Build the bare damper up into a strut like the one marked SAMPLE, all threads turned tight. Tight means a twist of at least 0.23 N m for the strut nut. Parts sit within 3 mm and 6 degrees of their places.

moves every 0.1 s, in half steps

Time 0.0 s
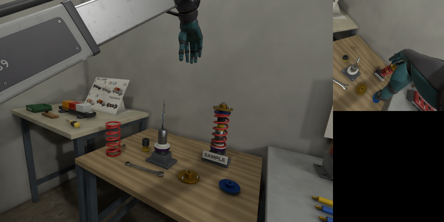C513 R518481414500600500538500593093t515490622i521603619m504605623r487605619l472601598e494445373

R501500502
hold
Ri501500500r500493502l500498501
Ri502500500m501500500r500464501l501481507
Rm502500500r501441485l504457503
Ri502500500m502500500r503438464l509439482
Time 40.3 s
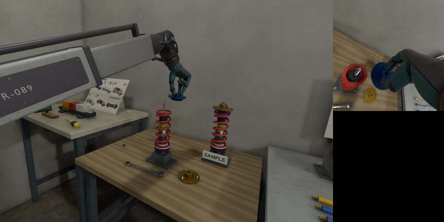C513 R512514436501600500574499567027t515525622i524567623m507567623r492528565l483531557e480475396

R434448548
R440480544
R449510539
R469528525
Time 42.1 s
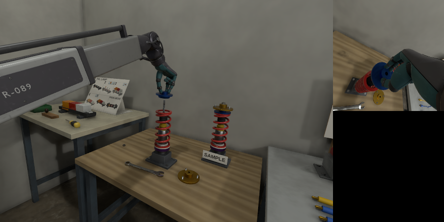C513 R499516445501600500574499568027t515525622i524567623m507567623r492528565l483531557e468475404

R501508502491502494500
R501510502492500496500
R501510502
R501512502
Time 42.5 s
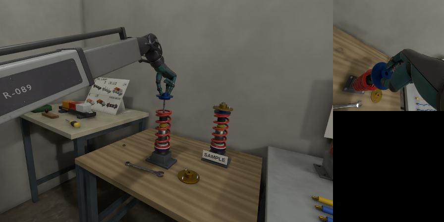C513 R499518445504600496574500567027t515525622i524567623m507567623r492528565l483531557e467476407

R500512500
R500510500
R500508500
hold
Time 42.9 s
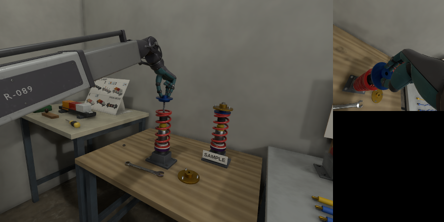C513 R499520445504600496574500567027t515525622i524567623m507567623r492528565l483531557e467478406

hold
hold
R503514501
R503530501
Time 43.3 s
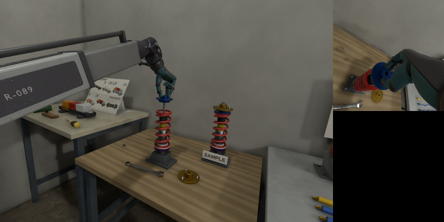C513 R499522445504600496574500567027t515525622i524567623m507567623r492528565l483531557e467480406

R501542502
R500548500
R500544500
R500538500
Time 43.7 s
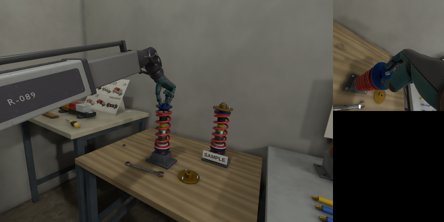C513 R499532445504600496574500567027t515525622i524567623m507567623r492528565l483531557e466488406

R500526500
R500518500
hold
R503502501
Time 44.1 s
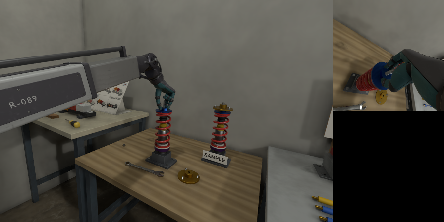C513 R499536445504600496574500567027t515525622i524567623m507567623r492528565l483531557e466492406

hold
hold
R500502500500498500500t502517495i499491498m499492497
Rt501506499i500497500m500497499r500500499
Rt500499500i500501500m500501500r500500501
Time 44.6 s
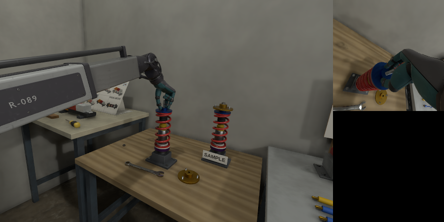C513 R499536445504600496573500568028t516524622i525568623m506567623r492528565l483531557e466492406

R501498502r499500500
R501482502t500499500m500501500r500500499
R501460502t500499500i500501500m500501500r500500499
R502438499t500497500i500503500m500503500r501500500
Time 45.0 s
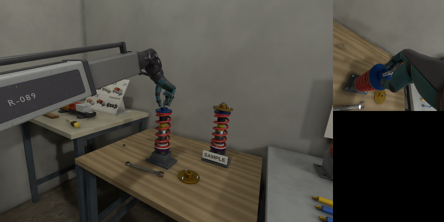C513 R499532445504600496574500568031t516523622i524568623m506568623r492528566l483531557e467488406

R503426498500498500500t500494500i500508500m500508500r500502505l500499505
R511434491500496500500t499492500i499510500m500511500r499501506l499500508
R520454482500496500500t499490500i499512500m500512500r499501506l499500506
R528494474501494502500t500489500i500511500m500511500r499502507l499502508
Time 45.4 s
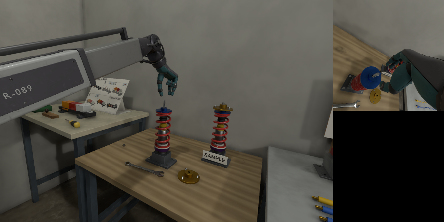C513 R502518443504600496572500570052t515513622i524580623m506581623r492529572l482530564e469477404

R534534468501492502500t500492500i500509500m500508500l500502506
R538564463501490502500t500496500r500502504
R540580459501490502500r500501502
R539590458501488502500l500501502
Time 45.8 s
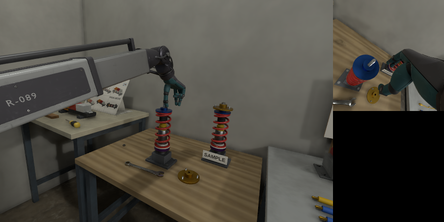C513 R510532435503600497566500575065t515508622i524588623m506587623r491531578l482532569e477487396

R540594459501488502500
R538594460501488502500
R538592460501486502500l500500501
R538592460501486502500
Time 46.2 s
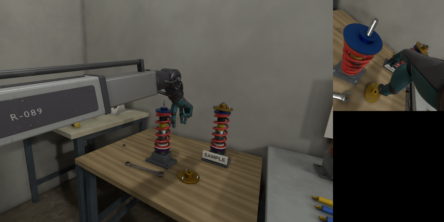C513 R517550427502600498559500581065t515508622i524588623m506587623r491532578l482533570e486504386

R538594463501486502500
R536594464503488501500
R536594464503488501500
R535594465501488502500
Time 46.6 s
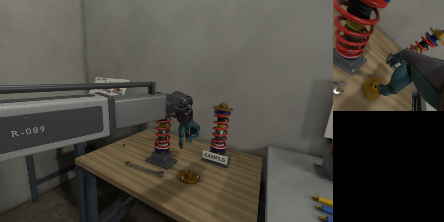C513 R525571419501600500551500586065t515508622i524588623m506587623r491532578l482532570e495521377

R531594467501490502500
R524586475500492500500
R517572482500494500500
R509556492500496500500
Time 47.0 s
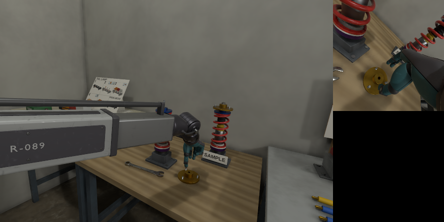C513 R531590413500600500545500589065t515507622i524588623m506587623r491532578l482532570e501537372

R505540497500498500500
R500522500
hold
hold
hold
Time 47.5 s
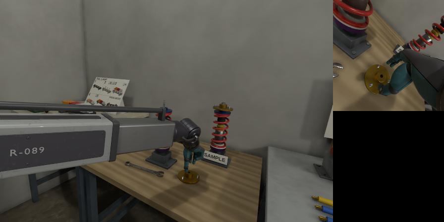C513 R531594413500600500544500590065t515507622i524588623m506587623r491532578l482532570e502542372

hold
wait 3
R500514500t500504500i500498500m500496500
R500526500t500508500i500494500m500493500
R500534500t500511500i500491500m500495500
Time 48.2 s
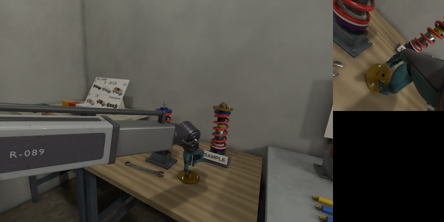C513 R531598413500600500544500590056t515512622i524584623m506582623r491532578l482532570e502544372

R500534500t500508500i500491500m500494500
R500528500t500501500i500497500m500495500
R500520500t500497500i500497500
R500512500t500498500
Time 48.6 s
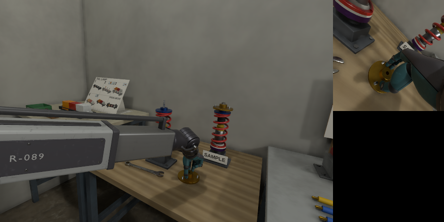C513 R531604413500600500544500590047t515515622i524578623m506577623r491532578l482532570e502549372

Rt500502500
Rt500501499m500499499
Rt501508499i500496500m500496499r500499498l501500499
Rt500501500m500497500r500500499l500500501
Rt500503500i500494500m500495500
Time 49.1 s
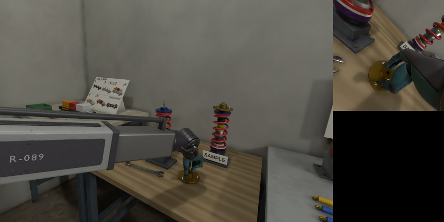C513 R531604413500600500544500590039t516520622i524574623m506574623r491531578l482532570e502549372

Rt499502500i500493500m500496500l500500501
Rt500504500i500493500m500495500
Rt500504500i500499500m500501500
Rt500504500m500502500
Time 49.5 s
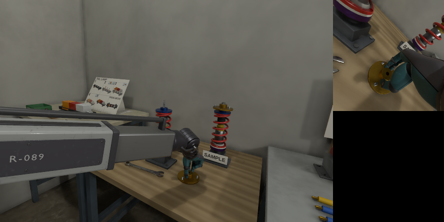C513 R531604413500600500544500590034t515522622i524570623m506571623r491532578l482532570e502549372

Rt500507499i499493499m500496499l501500500
Rt501514496i499488498m500491498r500499496l501499497
R499496503t501514496i499488498l502499496
R501480502t501514496r500499496
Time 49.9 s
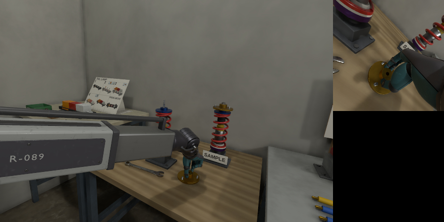C513 R531603413500600500544500590030t515523622i524567623m507569623r492531575l482531567e502549372

R501458502500502500500t502517495i498489498m499493498r500499496l502500496
R496432505500508500500t502519494i498488497m499491497r500499496l502500496
R492412510500512500500t502521494i498487498m499490497r500499496
R489400512500516500500t502522493i498487497r500499496l501499496
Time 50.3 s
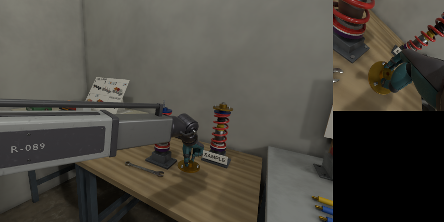C513 R530590414500600500549500587029t515524622i524566623m506568623r492530572l484531563e500538373

R487394516500518500500r500499496l500499496
R485394517498520501500r500499496
R485394517498520501500r500499496l500500498
R483394518500520500500r500500496l500501498
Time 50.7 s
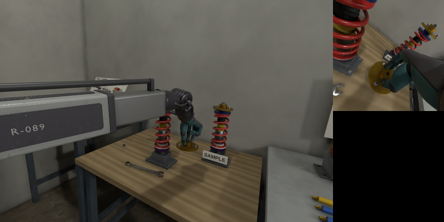C513 R526565417500600500562500578028t515524622i524566623m505568623r492528567l483530558e494519377

R483394518500522500500
R485394517500522500500
R484394520500522500500r500500497
R483394521500522500500
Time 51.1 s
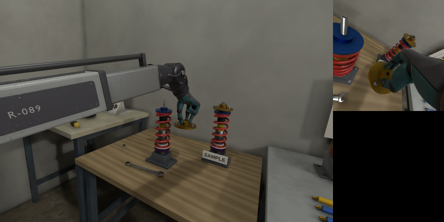C513 R523542421500600500575500567028t515524622i524566623m505568623r492529565l483531557e488500382

R481396522499522498500
R476398525499522498500
R470402531498522501500
R463410541498522501500
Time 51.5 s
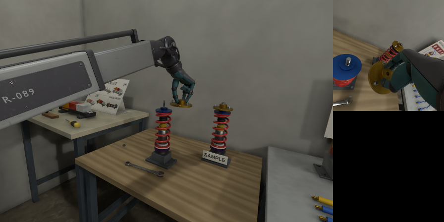C513 R517521427500600500585500553028t515524622i524566623m505568623r492529564l483531557e481481390

R455422551500520500500
R444450561500518500500
R439478567500518500500
R443506562500514500500
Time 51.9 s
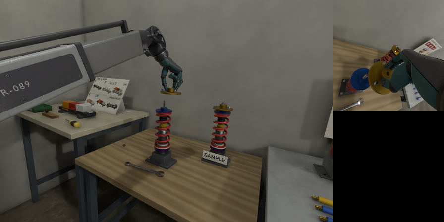C513 R505512440501600500591499541028t515524622i524566623m505568623r492529564l483531557e469471404

R452522551500512500500
R470530531
R488528515500504500500i498487497m501489496
R498518504
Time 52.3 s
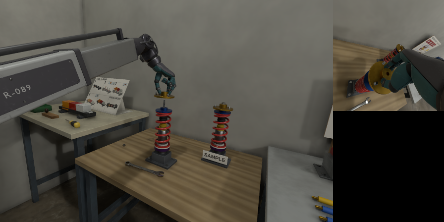C513 R499517445501600500593499536028t515524622i524566623m506568623r492529564l483531557e462476411

hold
hold
hold
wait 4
R503500501501498502500
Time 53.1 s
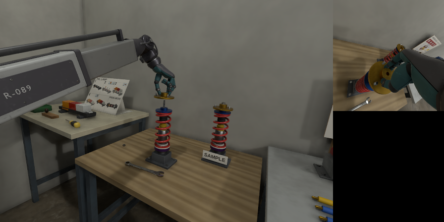C513 R499518445501600500593499536028t515524622i524566623m507568623r492529564l483531557e462477412

R506504501503492501500
R506508501504490499500
R503510501
R500510500500498500500
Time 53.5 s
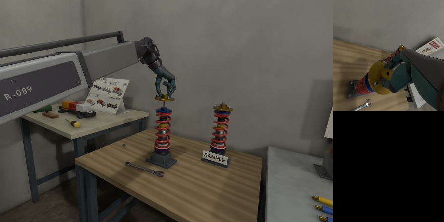C513 R499520446500600502591499541028t515524622i524566623m507568623r492529564l483531557e464478410

R500510500
R501510502
R501510502
R500508500
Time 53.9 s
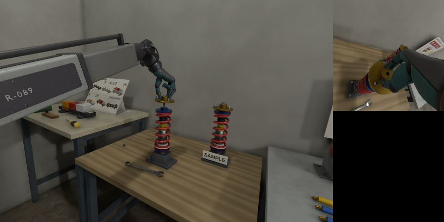C513 R499523446500600502591499541028t515524622i524566623m507568623r492529564l483531557e464481410

hold
hold
hold
R503510501
R503522501
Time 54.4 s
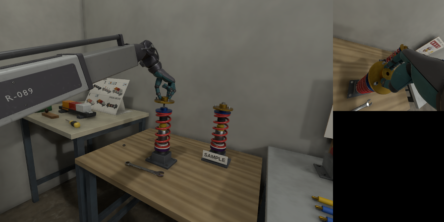C513 R499524446500600502591499541028t515524622i524566623m507568623r492529564l483531557e463482410

R502528499t503521494
R502526499
R503520501
R501514502
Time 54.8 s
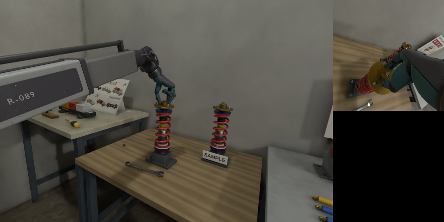C513 R499529446500600502591499541029t516523622i524566623m507568623r492529564l483531557e463487409

R500506500
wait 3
R503502501t500511497i499494499m500495498r500500499
R503502501500498500500t501500500i500501500m501500500r500500499
Rt500499500m500501500r499500500
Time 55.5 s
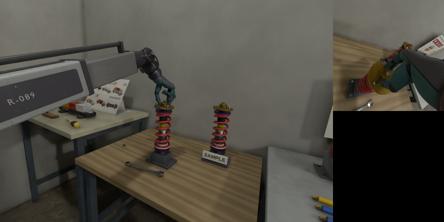C513 R500530446501600502591499541030t516522622i525566623m507568623r492529564l483531557e464488409

R500498500i500501500m500501500r499500500
R500482500t499500500i500501500m499501500r500500499
R501462502500502500500t500499500i500501500m500501500r500500499
R503452501t500496500i500505500m500505500r501500500l500500501
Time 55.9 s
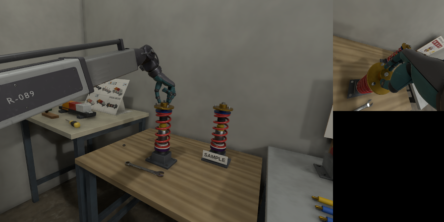C513 R499528446501600502591499542033t516521622i525568623m507569623r492529565l483531557e463484409

R500454500t500493500i499511500m500508500r500500503l500500502
R500472500t499492500i499512500m500510500r499502509l500500509
Rt499496500l500500506
R503500501r499501506l500501509
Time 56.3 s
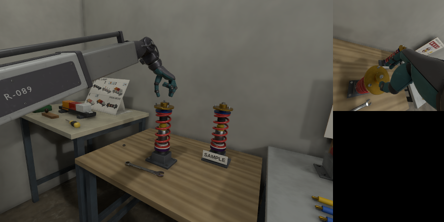C513 R499520446501600502591499541051t516514622i524580623m507579623r492530572l483531563e463479410

Rr500501504
Rl500500502
Rt500498500i499504499m499496499
Rt500491501i497511499m498485496l500500499
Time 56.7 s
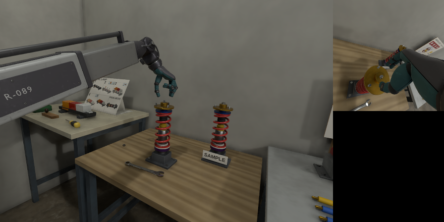C513 R500520446501600502591499541052t515514622i524581623m507580623r492531576l482531567e464479410

Rt500482501i495518497m498471483r500500501l500501501
Rt500479500i494519496m500463470l500501503
Rt500484499i494513496m501471470r500501502l500501504
hold
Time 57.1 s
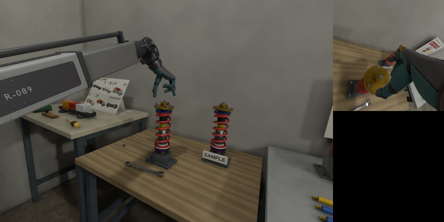C513 R500520446501600502591499541064t515493623i517602619m505542597r492531577l482532569e464479410

Rm501495490
hold
R499496503t500502500i500498501m500499498
R493482507500496500500t500505500i500495502
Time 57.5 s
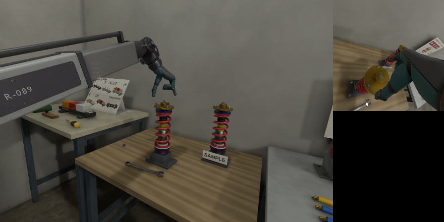C513 R500520446501600502591499541066t515490622i515604618m506537587r492532578l482532570e464478410

R481470515500490500500t500509500i500492503
R456470531500482500500t500510500i500491503
R434484548500478500500t500510499i500491501
R422510556498472501500t500510494i500490494
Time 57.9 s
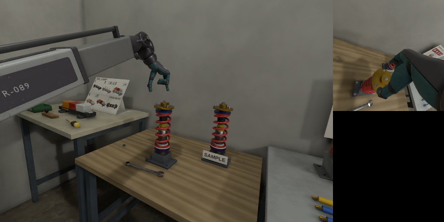C513 R490515452501600502586498551049t515501622i515593621m506536586r492532578l482532570e457474413

R420536557498468501500t500511488i500489489
R427560553500466500500t501510486i501489484
R435574547501466502500t501509489i501490488
R442584543501464502500t501509493i501490494
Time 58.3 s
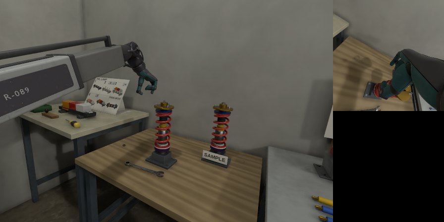C513 R476524462501600501573499568031t516513610i516581609m506536586r492532578l482532570e448483419

R447590540501464502500t501510495i501490498
R450594537501462502500t501509497i501495499
R453596534501462502500t501504499i501495500
R454598532500462500500t501500500i500499500
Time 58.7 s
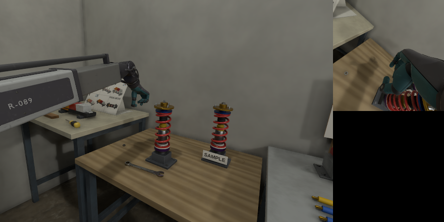C513 R464543470500600501552499586015t517524604i517571605m506536586r492532578l482532570e444500422

R455598534500462500500t500502500i500496499m500500499r500499498l500500499
R455598534501462502500t500499500i500499500m500500501r500500499l500500501
R454598532501464502500t500501500
R456598531501466502500t500504499i501495499m500500499r500499499l501500500
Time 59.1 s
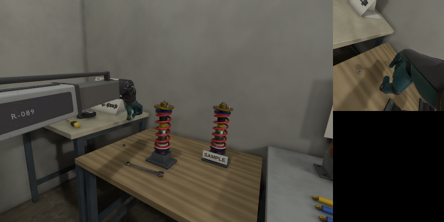C513 R454564477500600500526500597013t517525604i517569605m506536586r492532578l482532570e441518427

R456598531501466502500t500501500i499500500m500501500r500499500l500501501
R459600529498468501500t500501500i500501500
R464598529500470500500
R469590523501474502500i500501500m500500501
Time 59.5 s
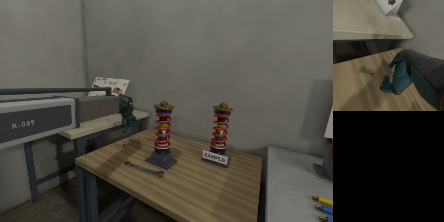C513 R443587485501600500499500600011t517526604i518569605m506537586r492531578l482533570e439535434

R478578517501480502500r500500499
R489560509500488500500
R497542502
R502522499501498502500
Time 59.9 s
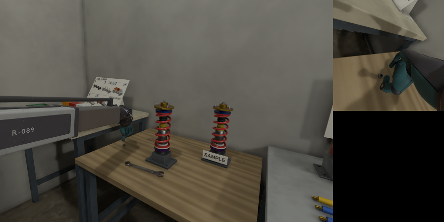C513 R440600487501600499489501599011t517526604i518569605m506537587r492531578l482533570e439547437

hold
R502500499
hold
R502502499
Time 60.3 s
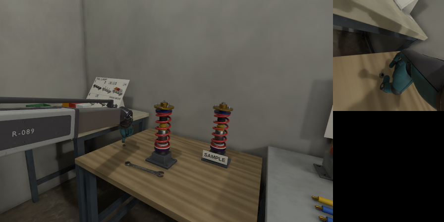C513 R439602487500600500489500599011t517526604i518569605m506537587r492531578l482533570e439548436

R502514499500502500500
R502526499
R500534500500502500500
R500536500
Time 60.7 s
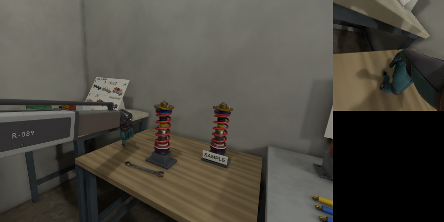C513 R439606487500600500490500599011t517526604i518569605m506537587r492531578l482533570e439552436

R500530500500502500500
R502522499
R502512499
hold
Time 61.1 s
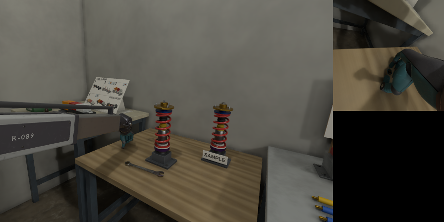C513 R439611487500600500491500600011t517526604i518569605m506537587r492531578l482533570e438556436

hold
Rt500504500i500497501
Rt500505500i500496501
Ri500496500
Rt500503500i500496500
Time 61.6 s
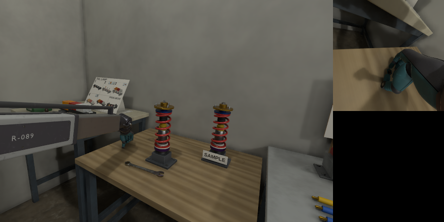C513 R439611487500600500491500600006t517530604i518566605m506536587r492531578l482533570e438556436

Ri501495500
hold
Rt500502500i500496500
Rt500499500i499500500
R502504499t500501499i500498499m500499498r500500498l501499499
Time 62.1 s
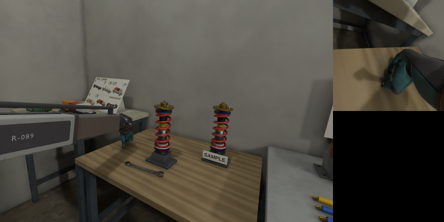C513 R439611487500600500491500600002t517532604i518562604m506536587r492531578l482533570e438556436

Rt501502498i501497498m500498496r500499496l501499496
Rm500498496l502499496
R503504501t501504499i501496499m500498496r500499496l502499496
Rt500503499m500498496r500499496l501499496
